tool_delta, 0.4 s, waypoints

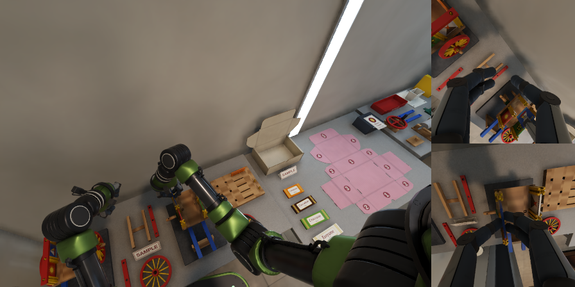R -172 742 333, 7 100 4, 91 -8 40, 0, tips 0 -8 145, 12 7 147, -12 9 146. L -363 672 277, -19 94 30, 34 -22 91, 26, tips 0 22 145, 12 -20 146, -12 -21 146. Base. Head -10 51. Camera 1793, 0 78 62, 100 0 0

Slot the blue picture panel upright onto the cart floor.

R500497525500500502501t500511495i500488494m500491496 L500500500500500500499t500500500i500500500m500501500 B500500500
